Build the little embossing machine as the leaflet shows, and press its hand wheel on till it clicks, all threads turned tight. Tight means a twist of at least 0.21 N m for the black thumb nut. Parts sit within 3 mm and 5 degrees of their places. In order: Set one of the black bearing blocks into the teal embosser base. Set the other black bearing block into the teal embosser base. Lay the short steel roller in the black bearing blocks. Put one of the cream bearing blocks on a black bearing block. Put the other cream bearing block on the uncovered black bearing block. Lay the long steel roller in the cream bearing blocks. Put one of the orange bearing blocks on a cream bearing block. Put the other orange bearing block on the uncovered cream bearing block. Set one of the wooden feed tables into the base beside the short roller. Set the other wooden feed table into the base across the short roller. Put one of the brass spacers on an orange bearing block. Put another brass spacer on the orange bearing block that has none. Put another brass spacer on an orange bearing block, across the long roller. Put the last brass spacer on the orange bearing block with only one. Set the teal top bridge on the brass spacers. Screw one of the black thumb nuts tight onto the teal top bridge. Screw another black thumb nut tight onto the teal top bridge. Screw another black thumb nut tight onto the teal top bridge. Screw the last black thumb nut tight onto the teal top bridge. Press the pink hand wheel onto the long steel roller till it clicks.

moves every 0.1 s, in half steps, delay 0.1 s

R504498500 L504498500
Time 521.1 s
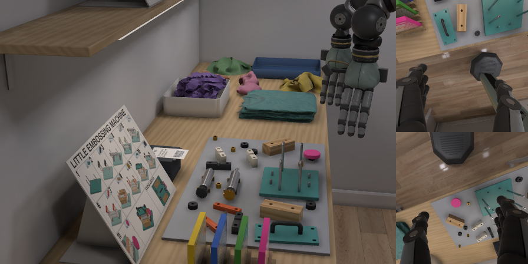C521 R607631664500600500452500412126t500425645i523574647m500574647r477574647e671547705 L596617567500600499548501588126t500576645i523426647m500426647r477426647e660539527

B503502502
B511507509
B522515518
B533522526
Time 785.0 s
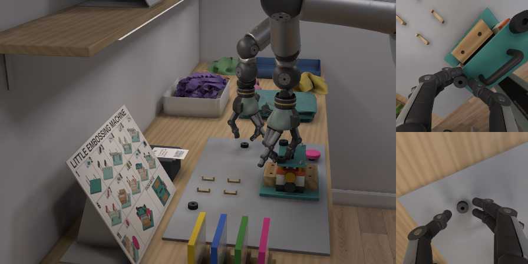C521 R542683712499600500588501452039t500471645i523528646m500528647r477600631e598566736 L559662618500600499589500546026t500520645i523492644m500476647r477412641e547545562

L498500500500380500500t500508500i500488502m500497499r500490493
L498500500500382500500t500504500i500489502m500500499r500490493
L498498499500384502500i500492502m500502500
L499498496500382502500r500494495
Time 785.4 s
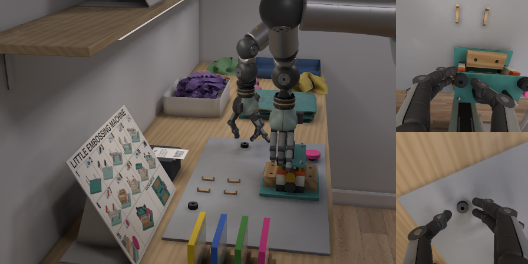C521 R542683712499600500588501452039t500471645i523528646m500528647r477600631e598566736 L559662619501600500509500600035t500526645i523481645m500473646r477404635e546551558

L503498495500382500500t500499500i500500501m500501500r500495496e499524488
L501498496502380500500t500496500i500504500m500504500
L501500498502380501500m500505500
L503502495500382500500t500496500i500505500e501524494
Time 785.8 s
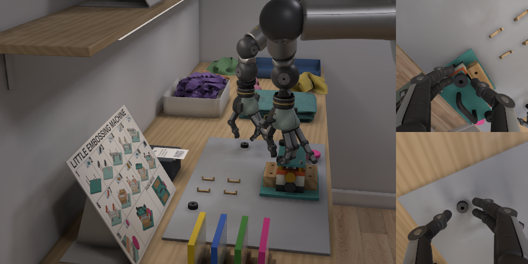C521 R542683712499600500588501452039t500471645i523528646m500528647r477600631e597566736 L558662618500600500427500569032t500526645i523478646m500475646r477399631e546556555

L501500496500390500500t500496500i500504500m500501500
L501498498500434500500t500496500m500499500
L502498500500476500500t500496500
Lt500499499m500503499
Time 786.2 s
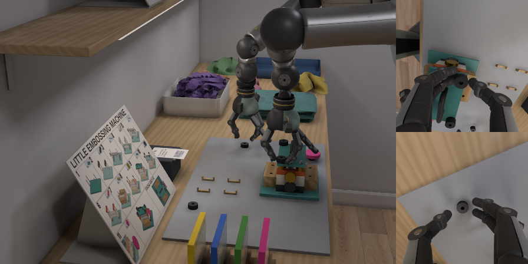C521 R542683712499600500588501452039t500471645i523528646m500528647r477600631e598566736 L558662617500600500400500503026t500521645i523483646m500477647r477399631e547561553

Lt500495498i500504499m500507498r500501500
L504498499500508500500t500491496i500507497m500510497r500504503
L502498500500550500500t500490496i500507497m500510497r500507505
L502498501500594500500i500506498r500506504
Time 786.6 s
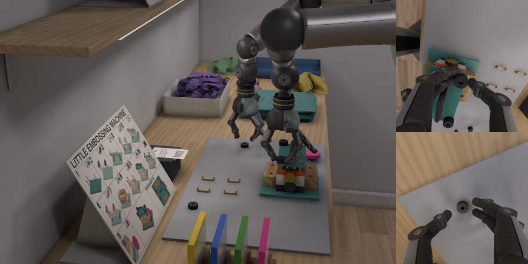C521 R542683712499600500588501452039t500471645i523528646m500528647r477600631e598566736 L558663617500600500400500503023t500520644i523486645m500478646r477403634e547561553

L502498501500616500500r500503502e497474513
L502498501500618500500t500491497m500510497r500501500
L504498501500618500500r500499499
L504498501500618500500m500511497
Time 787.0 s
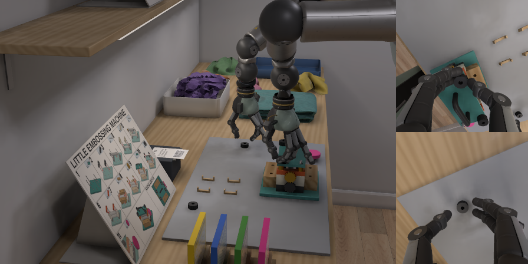C521 R542683712499600500588501452039t500471645i523528646m500528647r477600631e598566736 L558663618501600500424500565023t500519644i523492643m500478646r477412641e546556556

L504498499500620500500r500497498e502474518
Re492500494 L504498499500618500500
L506496499500620500500
L505498497500618500500
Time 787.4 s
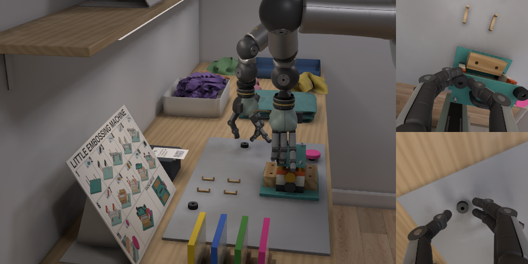C521 R542683712500600500588501452039t500471645i523528646m500528647r477600631e598566736 L559663619501600500514500599022t500518644i523492643m500478646r477415643e547550559

L505498497500618500500
L503498497500620500500t500494498m500509498r500497498
L503498495500618500500t500498499m500503499r500499499
L503498495500604500500t500501500m500499500r500499500e506470517
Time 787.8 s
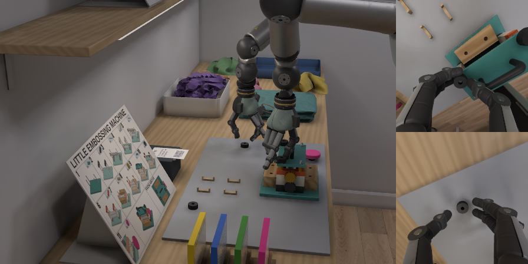C521 R542683712499600500588501452039t500471645i523528646m500528647r477600631e597566736 L559663619500600500586500552022t500518644i523492643m500478647r477415642e547545562

L501496498500518500500i500499500r500499500
L500496500500430500500t500501500i500498500m500499500
L500498500502388500500t500501500m500499500
L500500498502380501500t500504500i500495501m500497500r500498498
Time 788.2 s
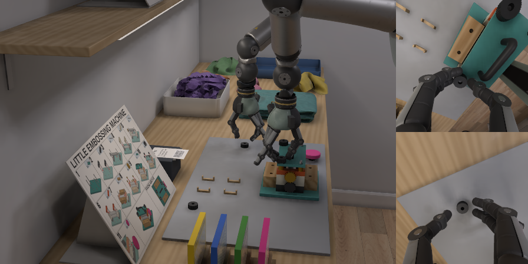C521 R542683712499600500588501452039t500471645i523528646m500528647r477600631e597566736 L559662619500600500594500535026t500519644i523492643m500476647r477415643e548543563

L500500500500382502500t500505500i500495501m500497500
L500500500500380500500t500505500m500498500
L500498500500380500500t500503500i500494501m500501500r500493496e497522488
L497498497500382500500t500502501i500491502m500502500r500488492
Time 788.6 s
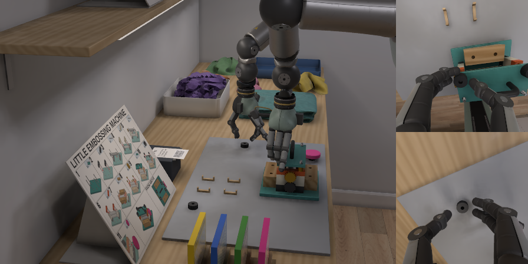C521 R542683712499600500588501452039t500471645i523528646m500528647r477600631e597566736 L559662619500600500530500595032t500523644i523487644m500473647r477417644e547550559

L499498496500382502500i500491502r500484488
L501500496500382502500i500499502m500502500r500484487
L501498496502382501500t500496501i500503501m500505500
L501498496502380500500m500506499e499522488
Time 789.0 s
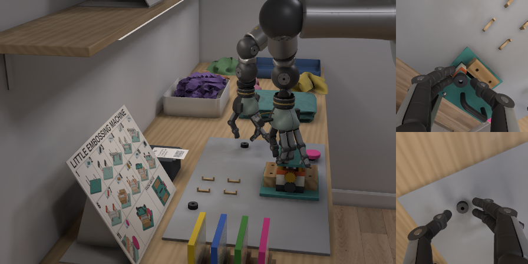C521 R542683712499600500588501452039t500471645i523528646m500528647r477600631e597566736 L558662618500600500445500584032t500525645i523479646m500475647r477406637e546555556

L503500497502382500500t500495500i500504500m500506500
L501500498500398500500t500495500i500502500m500500499
L501500498500482500500t500497499i500502499m500503499r500496496
L502500501500570500500t500494498i500505498m500507498r500498498
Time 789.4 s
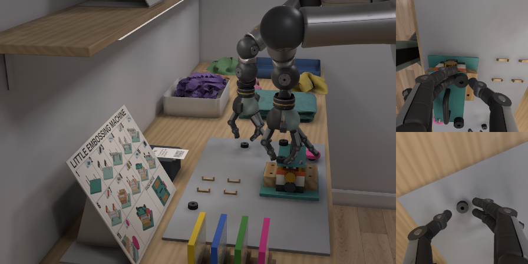C521 R542683712499600500588501452039t500471645i523528646m500528647r477600631e597566736 L558662618500600500401500514025t500521645i523484647m500478647r477402633e547560553

L502498501500610500500t500490496i500508497m500511497r500502501e497474515
L502498501498618500500r500504503
L502498501500618500500t500490496i500506498m500511497r500504503
L504498499500618500500m500512497r500503502
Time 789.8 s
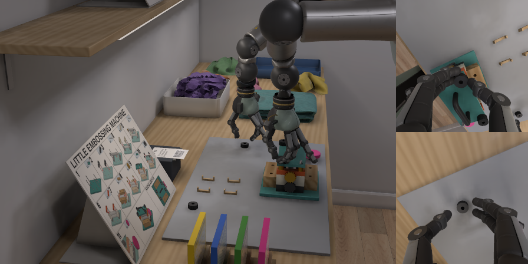C521 R542683712499600500588501452039t500471645i523528646m500528647r477600631e597565735 L558663618500600500432501573022t500519644i523490644m500479647r477407637e546556556

L504498499500616500500e502472516
L504498499500618500500t500491497i500501500m500513496
L504496499500620500500r500499499
L504498499500620500500
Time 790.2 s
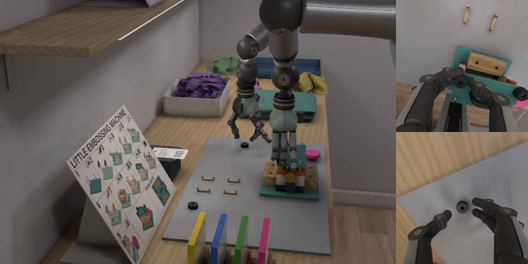C521 R542683712499600500588501452039t500471645i523528646m500528647r477600631e598566736 L559663618501600500502500600022t500518644i523493643m500479647r477413641e547551559

L503498497500618500500e502472518
L505498497500618500500t500493498m500510497r500497498
L503498497500618500500t500498499m500503499r500498499
L503496497500602500500t500501500m500499500
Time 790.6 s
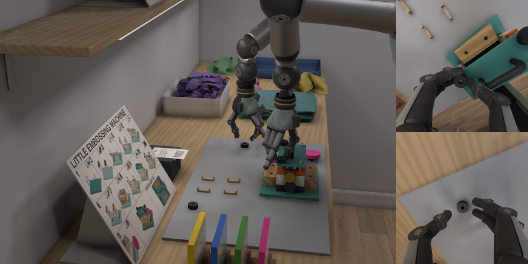C521 R541683712499600500588501452039t500471645i523528646m500528647r477600631e597565736 L559663618500600500586500551022t500518644i523493643m500478647r477416643e547545563

L501496498500520500500i500499500
L502498500500430500500t500501500i500498500m500499500
L500500500502390500500t500501500e497524486
L500498500502380500500t500503500i500495501m500498500r500498499
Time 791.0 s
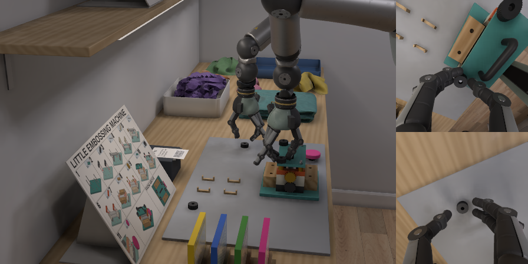C521 R542683712499600500588501452039t500471645i523528646m500528647r477600631e597566736 L559662619500600499593500536026t500520644i523493643m500476647r477414642e547544563

L500498500502380500500t500507501i500490502m500496500r500493496
L500500498500380500500t500507500i500487502m500497499r500490493
L500500498500382502500t500504500i500489502m500499499r500492495
L498498499500382502500i500492502m500501500r500492494
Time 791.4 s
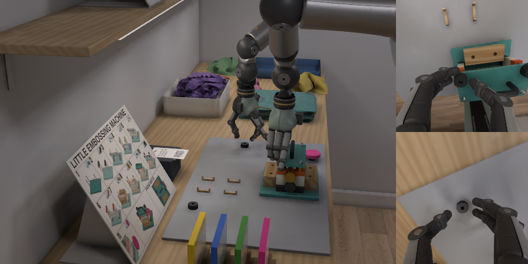C521 R542683712499600500588501452039t500471645i523528646m500528647r477600631e597566736 L559662619501600500541499591031t500523645i523486645m500474647r477411640e547550559

L500498498500382500500m500502500r500493494e498520490
Re495504495 L501498496500384500500t500499500i500501500m500501500r500492493
L501500496500382502500t500496500i500505500m500504500e499526488
L503500495502382500500m500505500
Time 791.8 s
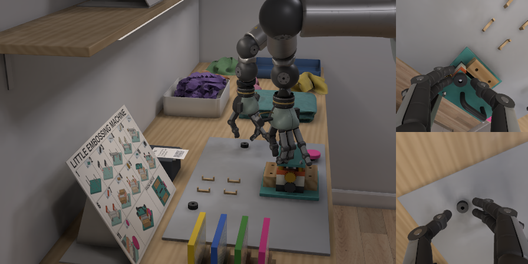C521 R542683712499600500588501452039t500471645i523528646m500528647r477600631e597565735 L558662618500600500445500583033t500526645i523477647m500474646r477401633e546555556

L501496498502384500500t500496500i500505500r500497497
L503502495500388500500t500496500m500499500e501518494
L501500498500430500500t500496500m500498500
L502498500500476500500t500501500m500501500
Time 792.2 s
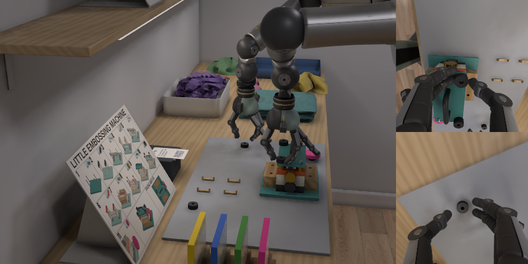C521 R542683712499600500588501452039t500471645i523528646m500528647r477600631e597566736 L558662617500600500401500511026t500522645i523483646m500478647r477401632e547560553

Lt500497499i500503499m500506499r500497498
Lt500493497i500506498m500509498r500501500
L501500498500508502500t500491497i500507498m500509498r500505504
L501500498500550500500t500490497i500506498m500509498r500506505
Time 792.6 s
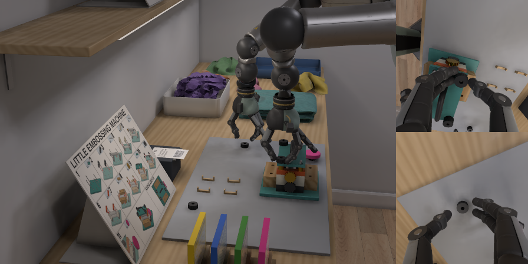C521 R542683712499600500588501452039t500471645i523528646m500528647r477600631e597566736 L558662618501600500400501501024t500520644i523486646m500478647r477401632e547561553

L502498500500596500500r500506505
L502498501500614500500i500503499m500511497r500507505
L504498499498618500500t500491497e497476515
L504500499498618500500t500490497i500502500m500512497
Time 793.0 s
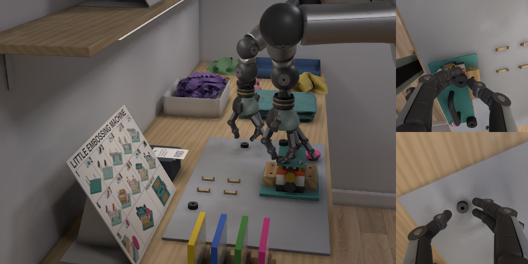C521 R542683712499600500588501452039t500471645i523528646m500528647r477600631e597566736 L558662618501600500417500556023t500519644i523491644m500478647r477408638e546558555

L504500499500618500500r500504502
L504498499500620500500i500501500r500504502e501476512
L504498499500618500500m500513496r500504502
L503498497500620500500t500491497r500505503e502470516
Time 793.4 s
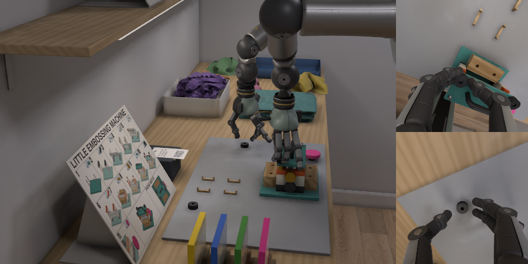C521 R542683712499600500588501452039t500471645i523528646m500528647r477600631e597566736 L558662619500600500491500600023t500518644i523493644m500478647r477413641e546553558

L503500497500618500500
L503500497500616500500
L505498497500618500500t500494498m500509498
L505498497500618500500t500498499m500503499r500499499
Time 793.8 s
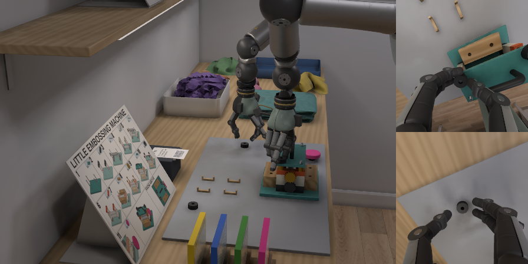C521 R542683712499600500588501452039t500471645i523528646m500528647r477600631e597566735 L559662619500600500572500569023t500518644i523493644m500478647r477418644e547547562

L503498495500602500500t500501500m500499500r500498499
L505498497500520500500i500499500e503492505
L508498498500432500500t500501500i500498500
L508498498500392500500t500501500m500499500
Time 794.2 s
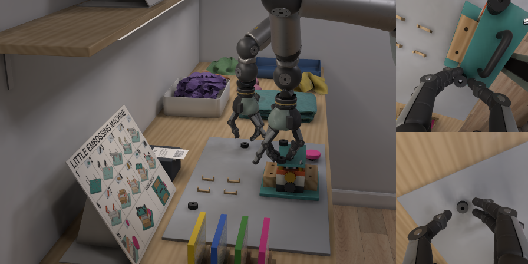C521 R542683712499600500588501452039t500471645i523528646m500528647r477600631e597566736 L560662618500600500598500519026t500519644i523493644m500476647r477416643e548543564

L506498499502382500500t500503500i500496500m500499499
L504500501502380501500t500507500i500490501m500497499r500494496
L504502501500382500500t500510501i500483503r500490493e496524493
L502502500500382500500i500479504m500499500r500489492
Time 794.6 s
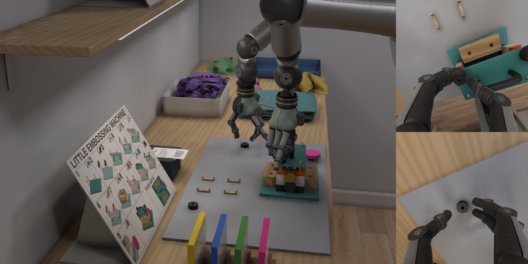C521 R542683712499600500588501452039t500471645i523528646m500528647r477600631e598566736 L560662619500600500551500586029t500520644i523492642m500474647r477415642e547548560

L502502500500382500500t500503501i500479504m500501500r500488491
L500500500500382500500i500493502m500502500r500490493
L496498501500382500500t500499500i500501500r500492494
L494498501502380501500t500495500i500509500m500505500e498524490
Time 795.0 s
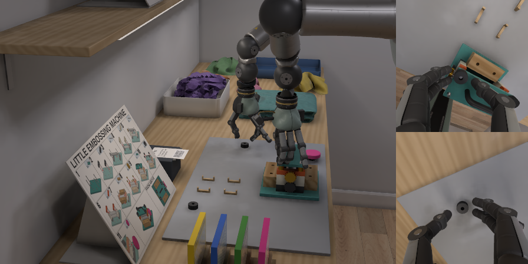C521 R542683712499600500588501452039t500471645i523528646m500528647r477600631e597566736 L560662619500600500476500597037t500527645i523472646m500473647r477403634e546554558

L496500501502382501500t500495500i500511500m500508500
L496500501500380500500t500495500i500505500m500505500
L498500499500390500500t500495500i500505500m500505500
L498500499500432500500t500498500i500501500m500501500e501512494
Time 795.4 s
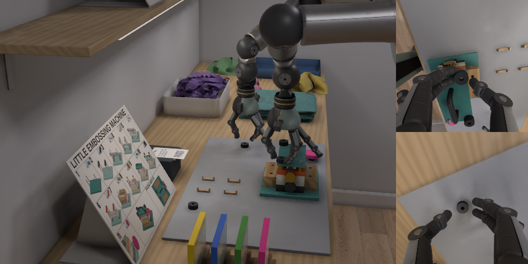C521 R542683712499600500588501452039t500471645i523528646m500528647r477600631e597566735 L559662619500600500409500541027t500523645i523479647m500478647r477397629e546560556

L500500498500476500500t500497499i500503499m500503499r500501501
Lt500494498i500505498m500506498r500504503
Lt500495498m500506498r500508507
hold
